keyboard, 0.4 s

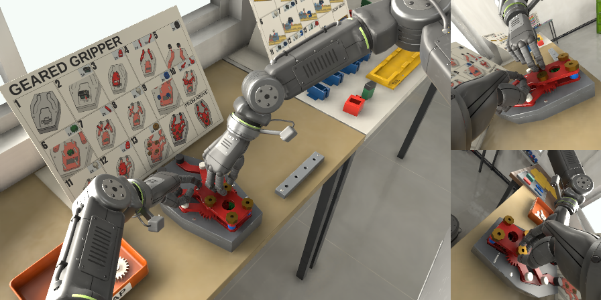R 10 624 503, 0 100 0, -74 0 -67, 11, tips 10 27 104, 20 51 105, 4 51 105, -8 35 49, -19 34 45. L -75 648 469, 33 94 9, -40 22 -89, 0, tips 28 -65 79, 25 -94 101, 5 -34 54, -8 -31 49, -19 -31 46. Base. Camera 701, 1 72 69, 100 -1 0

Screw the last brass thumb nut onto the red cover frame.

R> w1 z14 thumb -1 -12 1 index 1 10 1 middle 0 10 1 ring 0 -1 4 little 1 -1 4
